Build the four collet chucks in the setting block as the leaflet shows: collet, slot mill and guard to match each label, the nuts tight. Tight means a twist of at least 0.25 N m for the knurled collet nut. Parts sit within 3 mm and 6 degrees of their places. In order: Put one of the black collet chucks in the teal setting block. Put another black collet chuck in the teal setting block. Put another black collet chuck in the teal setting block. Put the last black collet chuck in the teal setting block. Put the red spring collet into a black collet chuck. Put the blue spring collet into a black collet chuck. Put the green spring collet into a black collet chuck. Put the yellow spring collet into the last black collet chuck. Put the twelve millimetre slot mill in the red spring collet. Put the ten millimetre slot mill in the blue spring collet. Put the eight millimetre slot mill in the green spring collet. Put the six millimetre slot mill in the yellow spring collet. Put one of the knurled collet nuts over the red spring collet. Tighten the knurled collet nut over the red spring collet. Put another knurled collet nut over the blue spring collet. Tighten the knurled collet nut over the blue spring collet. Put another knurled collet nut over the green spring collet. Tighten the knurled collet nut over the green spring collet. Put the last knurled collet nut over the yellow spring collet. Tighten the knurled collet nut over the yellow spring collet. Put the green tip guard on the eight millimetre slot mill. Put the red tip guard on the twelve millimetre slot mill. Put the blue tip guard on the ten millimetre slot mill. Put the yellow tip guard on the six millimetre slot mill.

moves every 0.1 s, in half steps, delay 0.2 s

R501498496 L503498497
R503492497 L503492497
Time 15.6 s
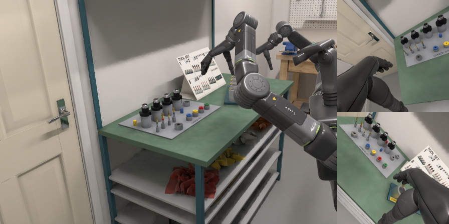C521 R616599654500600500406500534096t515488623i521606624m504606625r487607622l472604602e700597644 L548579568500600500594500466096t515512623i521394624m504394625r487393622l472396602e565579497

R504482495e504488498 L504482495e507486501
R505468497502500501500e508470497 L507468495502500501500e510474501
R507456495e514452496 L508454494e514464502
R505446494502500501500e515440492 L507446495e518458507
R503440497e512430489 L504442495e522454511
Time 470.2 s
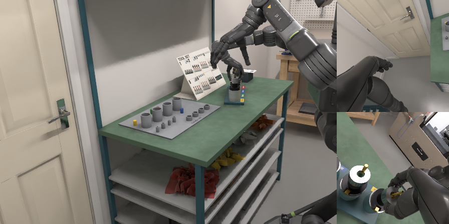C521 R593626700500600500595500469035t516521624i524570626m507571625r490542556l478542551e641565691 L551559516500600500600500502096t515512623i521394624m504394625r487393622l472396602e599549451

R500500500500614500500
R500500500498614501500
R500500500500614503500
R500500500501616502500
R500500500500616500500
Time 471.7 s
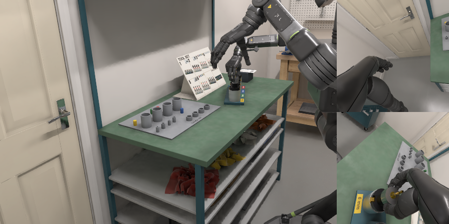C521 R593626700499600500437500422035t516520625i524570626m507571625r490542556l478542551e679572700 L551559516500600500600500502096t515512623i521394624m504394625r487393622l472396602e599549451

R499500498500394497500t499498500i500501500m500502500
R499498498500390500500t499497500i500502500m500502500
R500498497500388500500t500493500i500508500m500507500r500499502l500499502
R502498499500390500500t500496500i499509499r500499504l500499503
R500498497502388499500i499505500m500504500l501497504
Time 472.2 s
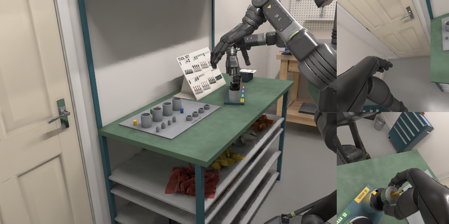C521 R593626701500600500502500400041t515518625i525574626m506574626r490542556l478542551e659568698 L551559516500600500600500502096t515512623i521394624m504394625r487393622l472396602e599550451

R500498497502390499500i499500500r500499506l501499505e442486475
R500498497502390499500
R502496499502390499500r500499505l500500503e475474484
R502498499502388499500r500500502
R502496499502390499500r500500502l500500502
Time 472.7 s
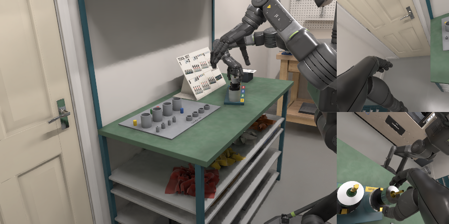C521 R593626700499600499582500443051t515514625i524580626m506580626r490540563l479539557e642566692 L551559516500600500600500502096t515512623i521394624m504394625r487393622l472396602e599549451

R503498498500390500500
R503498500500390500500
R502498499500388500500e542486515
R502498499500390500500
R502498499500392500500
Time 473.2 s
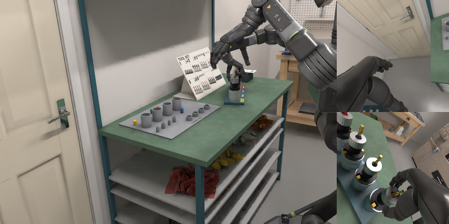C521 R593626700500600500593500536051t515514625i523580626m506580626r490540566l478539559e644562693 L551559515500600500600500502096t515512623i521394624m504394625r487393622l472396602e599549451

R502498499500392500500e573502521
R502498499500390500500
R503498498500390500500
R503498498501392502500
R502500499500392503500
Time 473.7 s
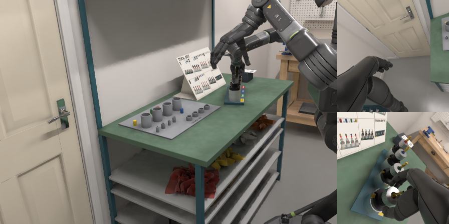C521 R593626700500600500524500597051t515514625i523580626m506580626r490540566l478539559e660561697 L551559515500600500600500502096t515512623i521394624m504394625r487393622l472396602e599549451

R500500500498390501500
R501498502500392500500
R501496502501396502500
R500498500500402503500
R498498501500430503500
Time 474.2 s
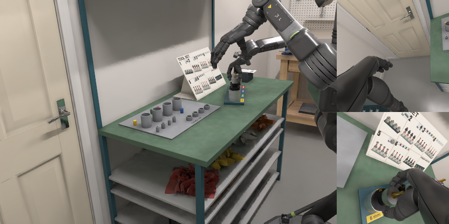C521 R593626700501600500429500570051t515514625i523580626m506580626r490540566l478539559e690575699 L551559516500600500600500502096t515512623i521394624m504394625r487393622l472396602e599549451

R500498503498466501500
hold
hold
R499498498
hold
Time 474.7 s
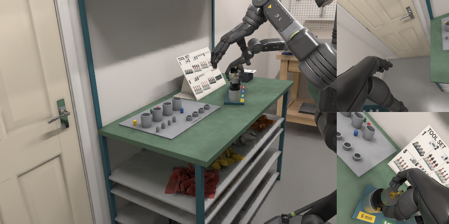C521 R593626700500600500407500536051t515514625i523580626m506580626r490540566l478539559e694578698 L551559516500600500600500502096t515512623i521394624m504394625r487393622l472396602e599549451

Rt500501500i500499500m500498500
Rt500505500i500495500m500495500
Rm500495500
Rt500505500i500494500m500494500
Rt499504500i500494500m500494500
Rt499504500i500494500m500494500
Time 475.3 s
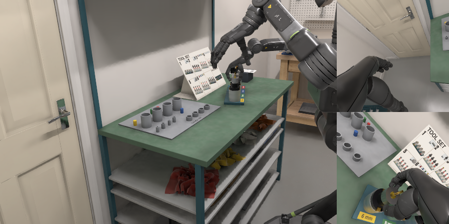C521 R593626700500600500407500537042t516518625i523575626m506575626r490540566l478539559e694578698 L551559516500600500600500502096t515512623i521394624m504394625r487393622l472396602e599549451

Rt500501499i500498499m500498499
R500500497500526500500t501517496i499491498m500492497r500500498l501500499
R500500497500564500500t503532490i498484495m499485494r500500497l501500497
R500498497500592500500t505540485i498479494m499481492
R499498498500604500500r500500497l501500497
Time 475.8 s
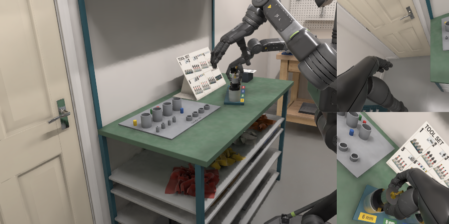C521 R593626700500600500412500547035t514521624i524571625m507571625r490540565l479539559e694578698 L551559516500600500600500502096t515512623i521394624m504394625r487393622l472396602e599549451

R499498498502612499500i497478493m500479492r500500497
R499498498502614499500l501500498
R499498498500614497500t506539485r500500497l500500498
R499498498499614498500e389460486
R499498498499614498500r500501497l500500498
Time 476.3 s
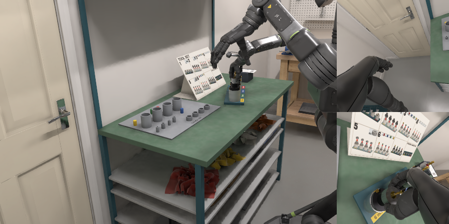C521 R593626700499600500483500599033t514522624i524570625m507570625r490540561l479539555e675569700 L551559516500600500600500502096t515512623i521394624m504394625r487393622l472396602e599549451

R499498498502614499500
R499498498500614497500
R499498498499612498500r500501498l500501499e429486475
R499498498500612500500
R499498498500614500500e453492479
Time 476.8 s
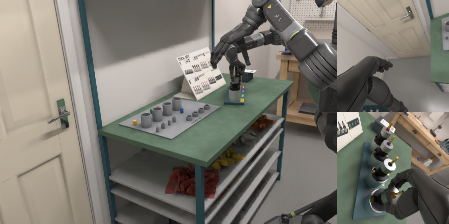C521 R593626701500600500573500569033t514522624i524570625m507570625r490541558l479540553e651564696 L551559515500600500600500502096t515512623i521394624m504394625r487393622l472396602e599549451

R499498498498614501500t507539484r500501499l500501499
R499498498498614501500e477506490
R499498498498612501500
R499498498498612501500
R500498500498614501500
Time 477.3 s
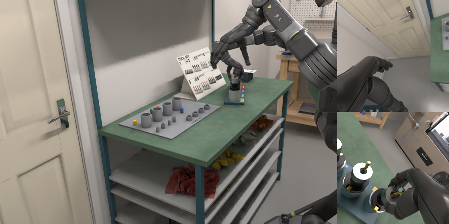C521 R593626700500600500598500479033t516523624i524570625m507570625r490542556l478541551e641563691 L551559516500600500600500502096t515512623i521394624m504394625r487393622l472396602e599549451

R500498500498614501500
R500498500500614500500
R500498500501612502500
R500498500501608502500
R502498499500600503500
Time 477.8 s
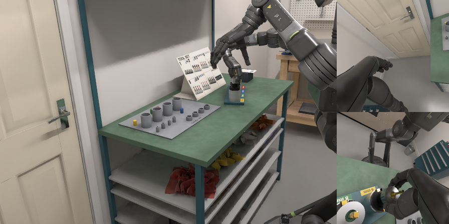C521 R593626700501600500537500407033t517522624i525570625m507570625r490542556l478541551e648567695 L551559516500600500600500502096t515512623i521394624m504394625r487393622l472396602e599549451

R502498499498586501500
R500498500498572501500
R499498498500562500500
R499498498501558502500
R499498498501558502500
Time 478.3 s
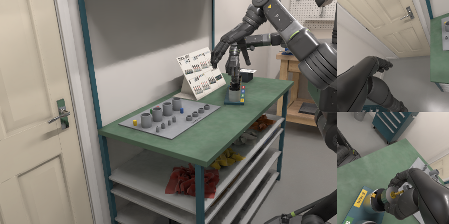C521 R593626700500600500459500409033t512522624i525570625m508570625r490542556l478541551e671570700 L551559516500600500600500502096t515512623i521394624m504394625r487393622l472396602e599549451

R497498500500560500500t513540484r499501500
R497498500500550500500
R496498501501530502500t518540484i496481494
R496498501501512502500
Rt521540484m497478491
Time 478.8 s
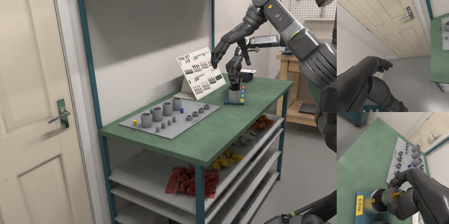C521 R593627700500600500426500433032t506523623i525568625m509571625r490543556l478541551e683573700 L551559516500600500600500502096t515512623i521394624m504394625r487393622l472396602e599549451

Rt522540484
Rt518534489i497484495m497482493
R498498501500496500500t507513498i499494499m499493498
R500498500500486500500t499500500i499500500m501500500
R500500500502452499500t499499500i499501500m501501500
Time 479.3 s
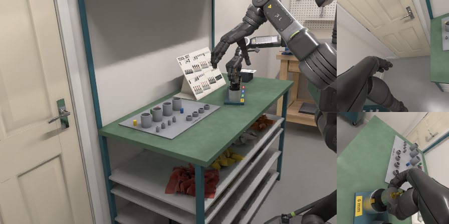C521 R593626700500600500426499433032t507522624i525568625m508570625r490543556l478541551e683573700 L551559516500600500600500502096t515512623i521394624m504394625r487393622l472396602e599549451

R500500500502416499500t499499500i500501500m500502500e416476497
R499500498502394499500t499499500i500501500m500502500
R497498500500388500500t500495499i500504499m500505499r500500501l500500501
R499498498500386500500t504491500i499510500m499510500r500499502l500500503
R500498497502386499500t506492501i499513500r500498506l500499503
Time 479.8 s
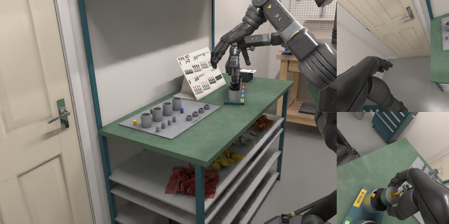C521 R593627700499600500477500403038t506519624i525572626m509574626r490543556l478541551e669570700 L551559516500600500600500502096t515512623i521394624m504394625r487393622l472396602e599549451

R503498498502386499500t506496501i499507500m498504500r500499504l501498505e409490472
R502498496500386497500t504500501i500501500l501499503
R502496499502386499500t503501500i500498500m499499500r500500502l500500503
R502496499502386499500i500498500l500500502
R502498499502386499500r500500502e482476486
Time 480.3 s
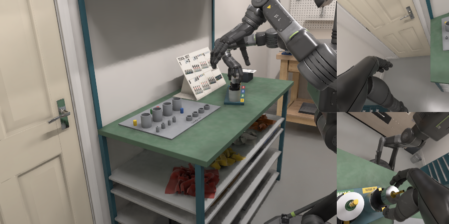C521 R593627700499600499575500434055t514512625i524582625m506582625r490541562l478540557e643567693 L551559516500600500600500502096t515512623i521394624m504394625r487393622l472396602e599550451

R503498498502386499500r500500502l501500501
R502498499502386499500r500500502l501500501
R502498499502386499500
R502498499500386500500r500499501
R502498499500388500500r500499501l500499501e548482515
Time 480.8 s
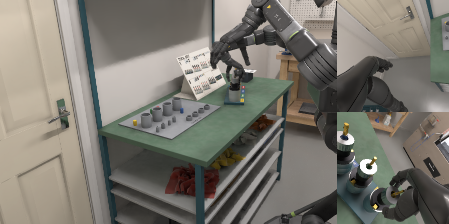C521 R593627700500600500599500516054t515512624i524581625m506582626r490541565l479540559e642563692 L551559516500600500600500502096t515512623i521394624m504394625r487393622l472396602e599549451

R503498500500386500500
R502496499501386502500
R503498498500388500500
R503498498500390500500
R502498499500402500500
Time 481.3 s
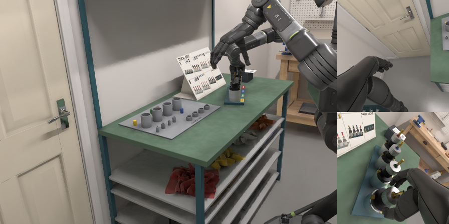C521 R593627700500600500531500595054t515512624i524581625m506582626r490540566l478539560e659561697 L551559515500600500600500502096t515512623i521394624m504394625r487393622l472396602e599549451

R500498500501420502500
R500498500501452502500
R500498500500480500500
R499498498500496500500
hold
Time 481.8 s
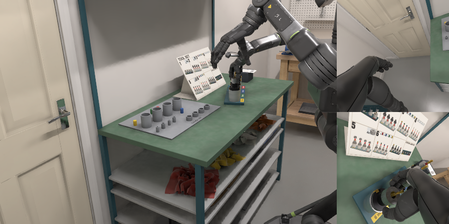C521 R593626700500600500475500597054t515512624i524581625m506582626r490540566l478539560e674567700 L551559516500600500600500502096t515512623i521394624m504394625r487393622l472396602e599549451

hold
R502480499
R503458500
R498428504
R496414514
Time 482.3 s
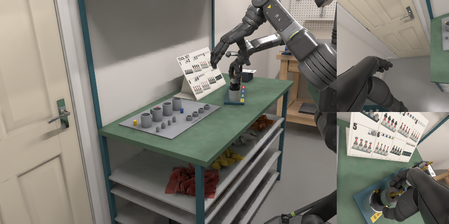C521 R593624700500600500475500597054t515512624i524581625m506582626r490540566l478539560e674567700 L551559516500600500600500502096t515512623i521394624m504394625r487393622l472396602e599549451

R484420544
R475444571
R473472578
R477494564
R487506541
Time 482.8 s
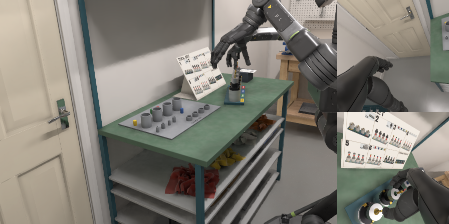C521 R589608710500600500475500597054t515512624i524581625m506582626r490540566l478539560e674564699 L551559515500600500600500502096t515512623i521394624m504394625r487393622l472396602e599549451

R494510518
R498506504
hold
hold
hold
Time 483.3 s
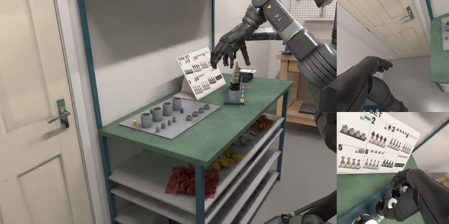C521 R587609718500600500475500597054t515512624i524581625m506582626r490540566l478539560e672564699 L551559516500600500600500502096t515512623i521394624m504394625r487393622l472396602e599549451

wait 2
B504505504
B511513512
B518523520
B525533528
B531541535
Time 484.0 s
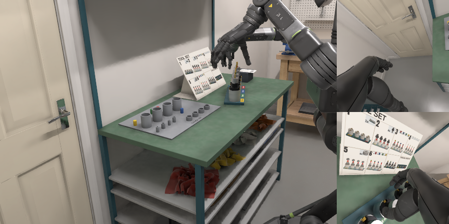C521 R578609712499600500472500596054t515512624i524581625m506582626r490540566l478539560e663564696 L549558509499600499600501505096t515512623i521394624m504394625r487393622l472396602e598550445

B535547540
B538551543
B539553545
B539553545
B537551543
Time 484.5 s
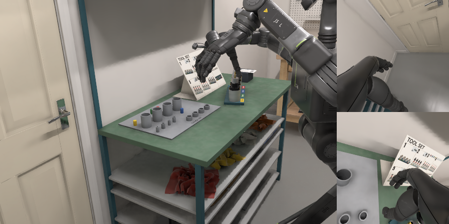C521 R537609680500600500460500591054t515512624i524581625m506582626r490540566l478539560e630564678 L535559474500600500598500518096t515512623i521394624m504394625r487393622l472396602e593550422

B534546540
B531541536
B526533529
B519525521
B512515513
